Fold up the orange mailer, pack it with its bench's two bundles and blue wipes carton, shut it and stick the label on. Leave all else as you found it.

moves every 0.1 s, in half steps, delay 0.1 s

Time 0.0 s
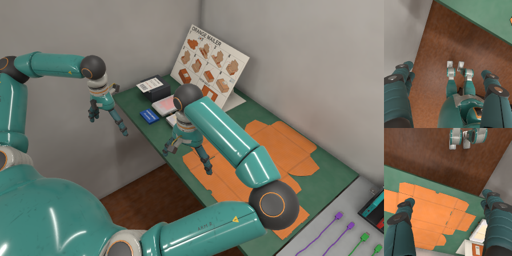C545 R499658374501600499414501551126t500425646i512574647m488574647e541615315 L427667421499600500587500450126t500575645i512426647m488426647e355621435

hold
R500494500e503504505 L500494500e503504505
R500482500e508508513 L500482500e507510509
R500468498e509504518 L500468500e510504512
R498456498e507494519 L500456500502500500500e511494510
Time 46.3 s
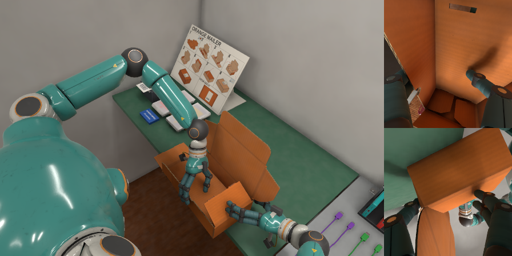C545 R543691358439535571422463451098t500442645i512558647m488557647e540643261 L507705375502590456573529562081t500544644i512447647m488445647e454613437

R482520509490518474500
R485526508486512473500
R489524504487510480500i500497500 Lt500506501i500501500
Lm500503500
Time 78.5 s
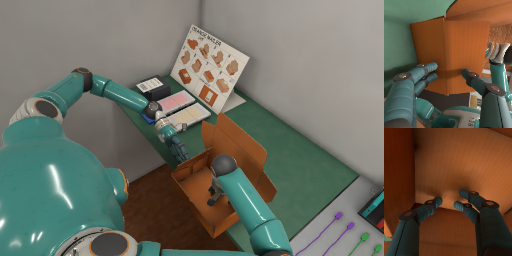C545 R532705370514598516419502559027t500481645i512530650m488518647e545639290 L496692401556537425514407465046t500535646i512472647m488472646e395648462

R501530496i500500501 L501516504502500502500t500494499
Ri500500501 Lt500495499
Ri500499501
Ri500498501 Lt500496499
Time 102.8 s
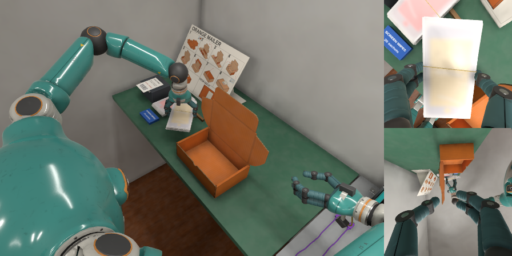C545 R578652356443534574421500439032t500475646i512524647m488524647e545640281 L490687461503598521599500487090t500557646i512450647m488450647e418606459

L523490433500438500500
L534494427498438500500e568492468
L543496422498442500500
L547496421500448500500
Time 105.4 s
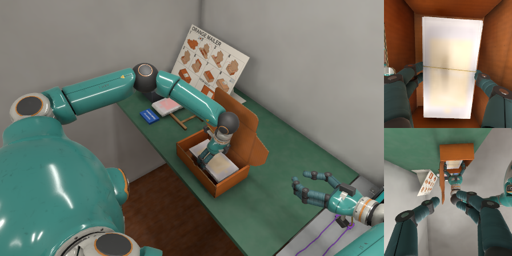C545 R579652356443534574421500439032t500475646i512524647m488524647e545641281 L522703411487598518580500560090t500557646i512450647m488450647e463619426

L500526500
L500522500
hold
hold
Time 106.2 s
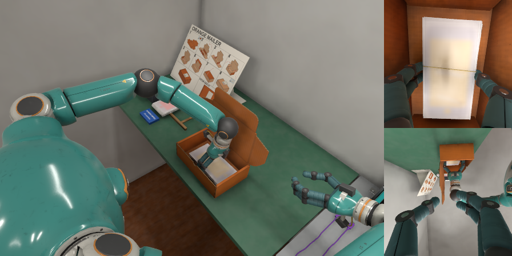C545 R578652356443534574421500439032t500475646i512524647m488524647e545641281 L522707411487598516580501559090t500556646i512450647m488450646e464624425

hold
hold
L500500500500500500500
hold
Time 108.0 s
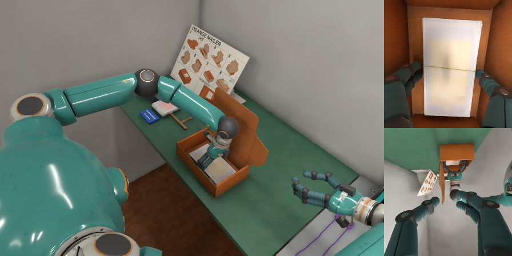C545 R579652356443534574421500439032t500475646i512524647m488524647e545641281 L522707411486598516580501559105t500562646i512441647m488440647e464624425

L500468500
L498440500
L498416500
L485418516496500497500
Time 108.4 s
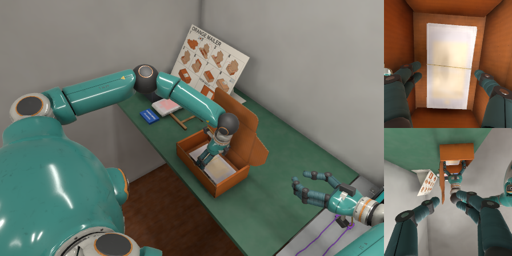C545 R579652356443534574421500439032t500475646i512524647m488524647e545641281 L522700411487598517580500560104t500561646i512441647m488440647e463619426

L461444540493500495500
L441468561489500490500
L431482574485500490500
L429488578485506490500
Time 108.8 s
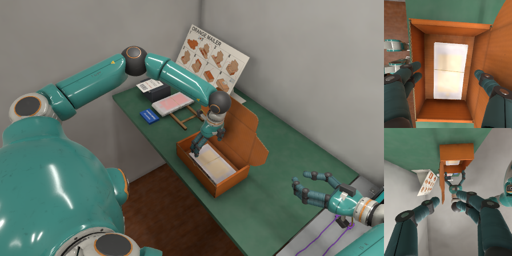C545 R579652356443534574421500439032t500475646i512524647m488524647e545641281 L515687419492599512580499560104t500561646i512441647m488440647e452610438

L433490576487512492500t500501500i500499500m500499500
L439494577493526495500i500498500
L446496580499544496500e421494538
L455496576505556497500t500502500i500498500m500498500
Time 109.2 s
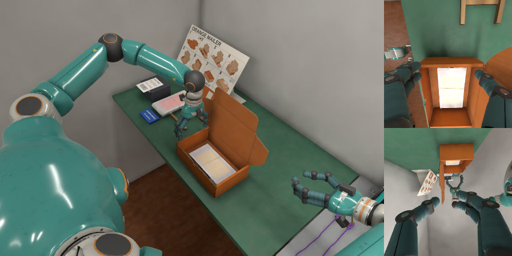C545 R579652356443534574421500439032t500475646i512524647m488524647e545641281 L501685436499600504586499551105t500562646i512440647m488440647e431608454

L463496569508562499500t500501500i500499500m500499500
L467500566510562500500t500502500i500498500m500498500
L469500568510562500500t500501500i500499500m500499500
L470500574510562500500t500502500i500498500m500498500
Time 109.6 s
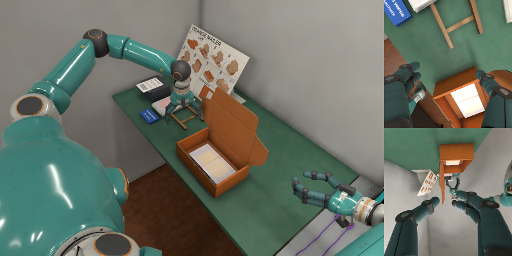C545 R579652356443534574421500439032t500475646i512524647m488524647e544641281 L492684452503600508600496508108t500563646i512438647m488438647e418608459

L472498583510562500500t500501500
L473500591510560500500
L476500595509554497500e465502506
L478502598508550499500
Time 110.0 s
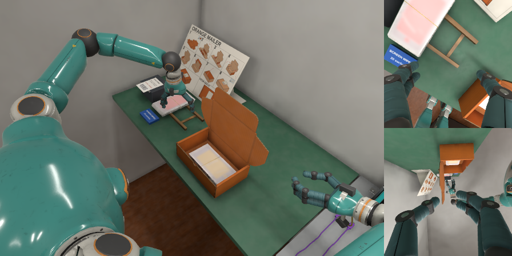C545 R579652356443534574421500439032t500475646i512524647m488524647e544640281 L486684471508599512592497462112t500565645i512436647m488436647e408609462

L482500600508548499500
L482502598508546499500
L482502600508546499500
L486502573506534499500
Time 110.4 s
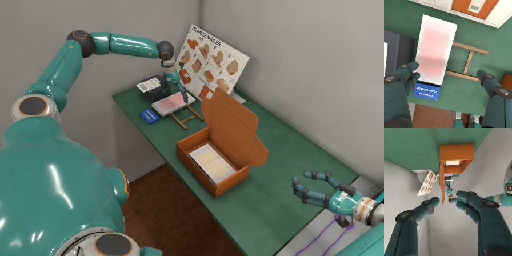C545 R579652356443534574421500439032t500475646i512524647m488524647e545641281 L482684493514598513572499431112t500565645i512436647m488436647e403612463

L495500530
L499500504
hold
Lt500498500m500501500
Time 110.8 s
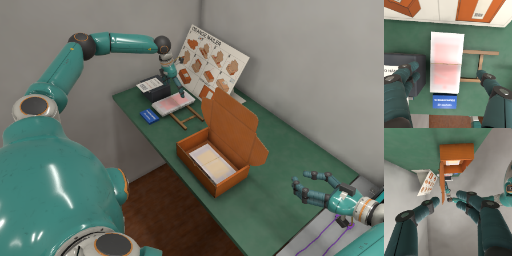C545 R579652356443534574421500439032t500475646i512524647m488524647e545641281 L480684502516598513561500421112t500565645i512436647m488436647e403614463

L497528504500502500500t500497500i500501500
L495570507500504500500t500491501i500505501m500506501
L495586507500504500500t500498500i500501500m500502500
L499574506t500493501i500506501m500506501
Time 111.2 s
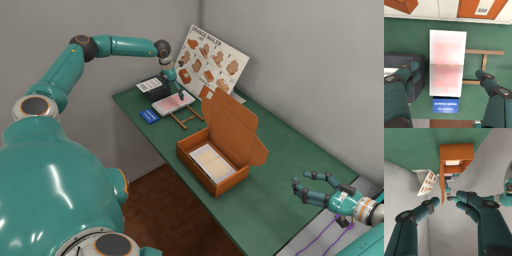C545 R579652356443534574421500439032t500475646i512524647m488524647e545641281 L479689503516598513561501420109t500563645i512437647m488437647e404617464

L497556504t500487501i500510501m500509501
L496542501t500503500i500498499m500497499
L500524500t500508499
L500512500t500509498i500494498m500493498
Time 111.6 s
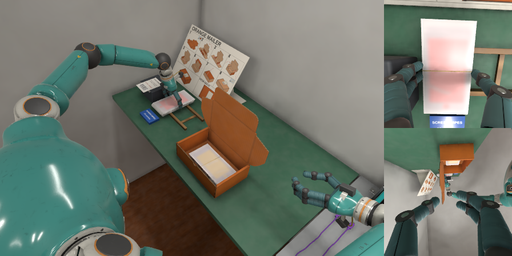C545 R579652356443534574421500439032t500475646i512524647m488524647e545641281 L479704504516598513559501419094t500555647i512444648m488444648e406623464

Lt500504499i500495498m500494498
Lt500499500i500497499m500497499
Lt500491500i500508500m500508500
Lt500487500i500512500m500511500
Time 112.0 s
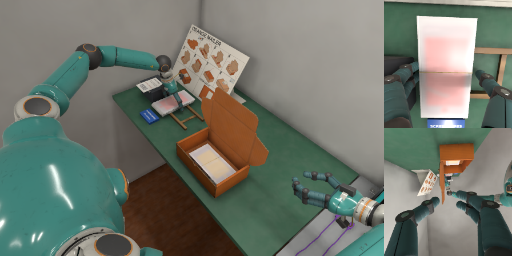C545 R579652355443534574421500439032t500475646i512524647m488524647e545641281 L480706503516598513559501419106t500563645i512440647m488441647e406624464

Lt500497500i500501500m500501500
Lt500493501i500503501m500503501
Lt500486501i500508501m500508501
Lt500483501i500512501m500512501
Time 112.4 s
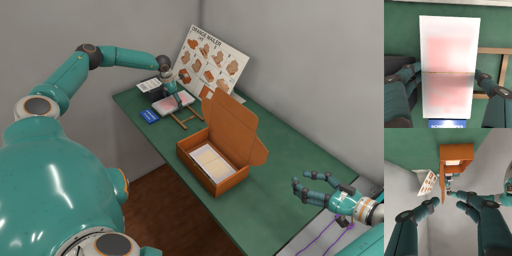C545 R579652356443534574421500439032t500475646i512524647m488524647e545641281 L479706503516598513559501420093t500556646i512445647m488446647e406624464

Lt500483500i500514500m500514500
Lt500482499i500514500m500514500
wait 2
L500486500e502488500
L499468496500498500500e492476499
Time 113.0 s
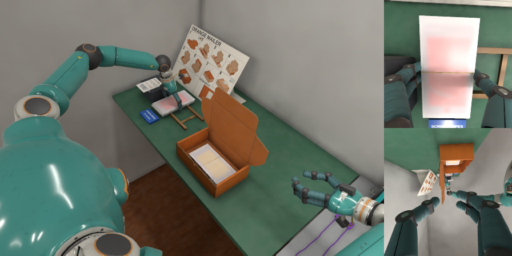C545 R579652356443534574421500439032t500475646i512524647m488524647e545641281 L479706504516598513559501420090t500554646i512447647m488447647e406624464

L491444480500488498500e474462500
L482432461500474500500
L484444449498456500500
L493466440498440500500
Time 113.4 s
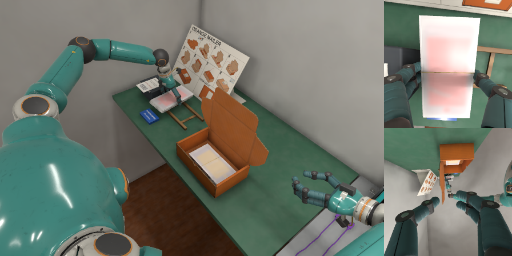C545 R579652356443534574421500439032t500475646i512524647m488524647e544640281 L477695499516598515567501426090t500554646i512447647m488447647e401616464

L498476439498434502500
L500480437498434502500
L502482436500434500500
L510482429500434500500e529482495
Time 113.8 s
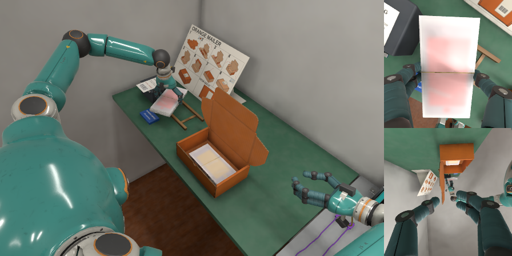C545 R579652356443534574421500439032t500475646i512524647m488524647e544640281 L476689486507598520594500465090t500554646i512447647m488447647e400611463

L523486419498438500500e548482492
L536490413498442500500
L547492410498448500500
L553496411498456502500
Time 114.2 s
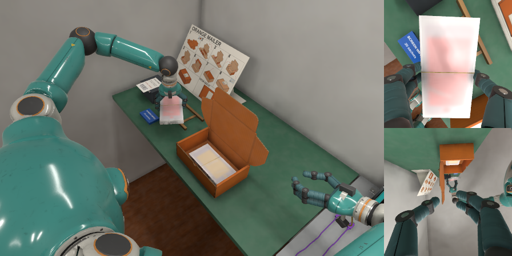C545 R579652356443534574421500439032t500475646i512524647m488524647e545640281 L480686469498598522599500512090t500554646i512447647m488447647e409608461

L555498412498460502500
L557498410500462500500
L557498412500462500500
L556498414500466500500e579502460
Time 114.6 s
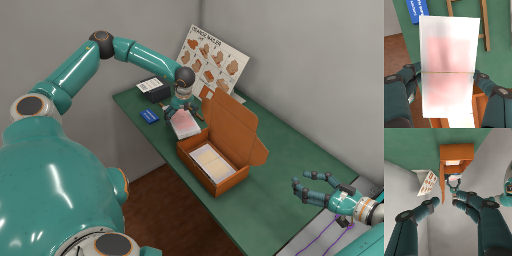C545 R579652356443535574421500439032t500475646i512524647m488524647e545640281 L490685451492598520592500539090t500554646i512447647m488447647e427609456

L560498417498476500500e578500454
L564500419498486500500
L570500420500492498500
L569502422
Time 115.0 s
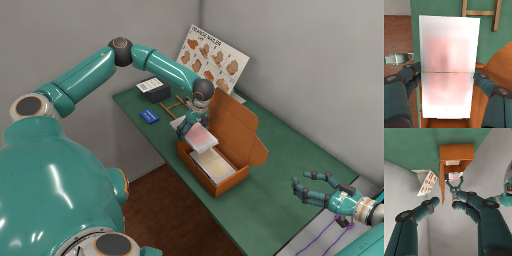C545 R579652356443534574421500439032t500475646i512524647m488524647e545641281 L505685430487598517581500559090t500554646i512447647m488447647e444610446

L569502424
L564502429
L540500456
hold
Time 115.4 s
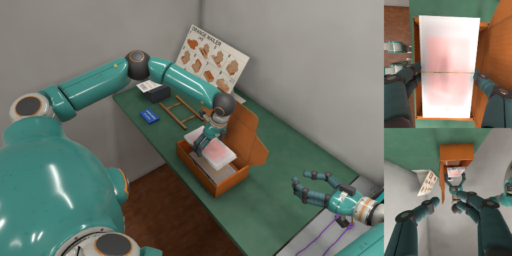C545 R579652356443534574421500439032t500475646i512524647m488524647e545641281 L520686413487598517580500560090t500554646i512447647m488447647e459613431

hold
hold
hold
hold
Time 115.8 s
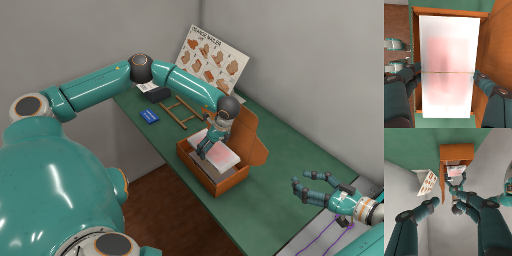C545 R578652356443534574421500439032t500475646i512524647m488524647e545641281 L521686411488598517580499560090t500554646i512447647m488447647e461613429

L504530499
L506560499
L504568499
L502554500
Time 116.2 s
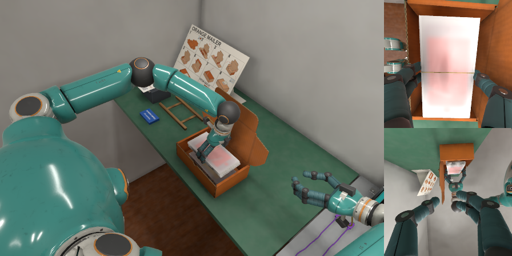C545 R578652356443534574421500439032t500475646i512524647m488524647e545641281 L522692411488598517580500560090t500554646i512447647m488447647e462617428

L500540500
L500524500
L500518500
L500514500
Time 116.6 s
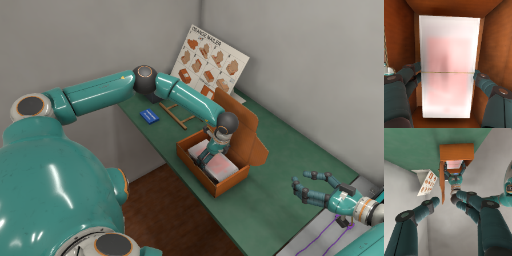C545 R579652356443534574421500439032t500475646i512524647m488524647e545641281 L522701411488598517580499560090t500554646i512447647m488447647e463623427

L500508500
hold
hold
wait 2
L500504500
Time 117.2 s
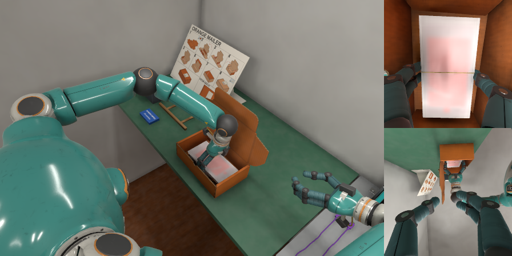C545 R579652356443534574421500439032t500475646i512524647m488524647e545641281 L522704411488598517580499560090t500554646i512447647m488447647e463624427

L500508500t500487500i500510500m500510500
L500508500t500495500i500503500m500503500
Lt500501500i500499500m500499500
Lt500502500i500498500m500498500
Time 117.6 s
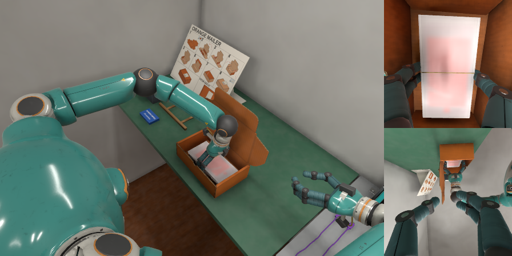C545 R578652356443534574421500439032t500475646i512524647m488524647e545641281 L522705411488598517580499560091t500554645i512446646m488446647e463624427

Lt500503500i500497500m500497500
Lt500504500i500496500m500496500
Lt500506500i500496500m500496500
Lm500497500
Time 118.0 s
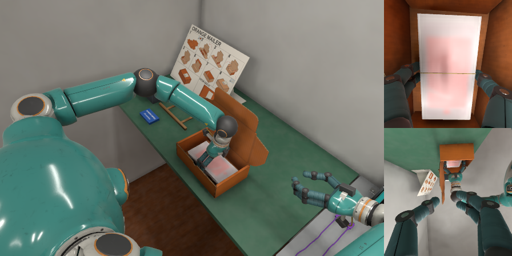C545 R579652356443534574421500439032t500475646i512524647m488524647e545641281 L522705411488598517580499560099t500559645i512442647m488443647e463625427

Lt500502500
hold
L500494500m500499500
L500472500
L500446502
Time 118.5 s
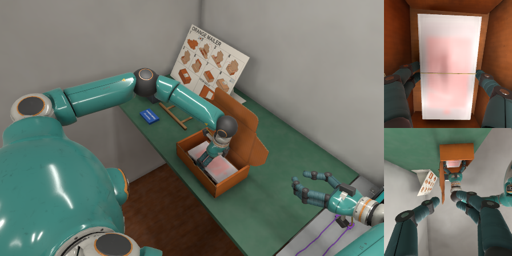C545 R579652356443534574421500439032t500475646i512524647m488524647e545641281 L522705411488598517580499560104t500562645i512441647m488441647e463625427

L492424509498500500500
L481418519496500499500
L456444544491500494500
L434476568485500490500
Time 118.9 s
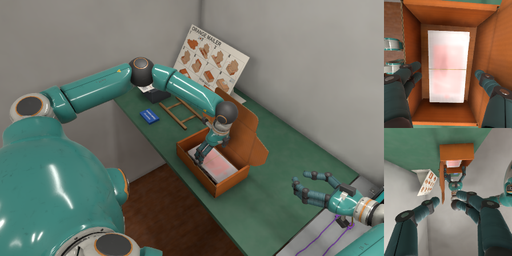C545 R579652356443534574421500439032t500475646i512524647m488524647e545641281 L521690413489598516580499560104t500562645i512441647m488440647e459616431

L426490581484500489500e399482589
L426490581485500490500t500498500i500501500
L425492577489500492500m500501500
L425496575491500494500t500496500i500503500m500503500
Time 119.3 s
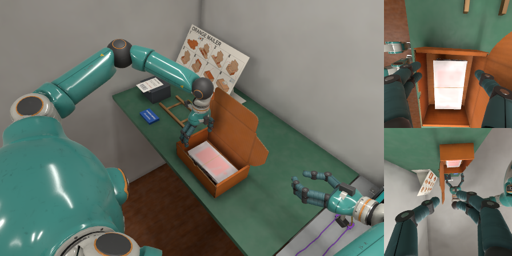C545 R578652356443534574421500439032t500475646i512524647m488524647e545641281 L505686430497600505580499560104t500561645i512441647m488440647e438611451

L423502577494500497500t500496501i500503501
L423504575t500498500i500503500m500503500
L421504572t500499500i500502500
L424504571t500494501i500506501m500505501
